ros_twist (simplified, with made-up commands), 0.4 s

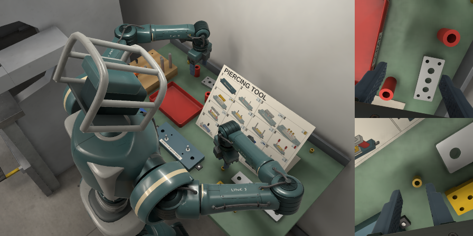R 373 -126 57, 0 0 -100, -24 -97 0, 35. L 572 281 132, -1 3 -100, 98 20 0, 76. Base. Camera -116 -526 1160, 34 49 -80, 80 -59 -2

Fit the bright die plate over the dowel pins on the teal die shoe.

right_twist: {linear: {x: 0.000, y: 0.000, z: 0.000}, angular: {x: 0.00, y: 0.00, z: 0.00}}
right_gripper: {position: 0.035}
left_twist: {linear: {x: 0.132, y: -0.091, z: -0.124}, angular: {x: -0.05, y: -0.02, z: 0.04}}
left_gripper: {position: 0.076}
cmd_vel: {linear: {x: 0.000, y: 0.000}, angular: {z: 0.000}}
